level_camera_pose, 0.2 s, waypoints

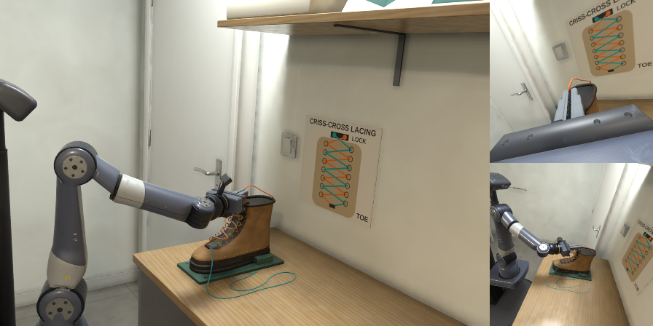R 18 397 1386, 52 -3 85, 85 1 -52, 4. Base. Camera 642, 1 21 98, 100 -6 0
R505599597552497585585501448004 B500500500

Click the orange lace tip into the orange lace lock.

R505601596552500585585502448000
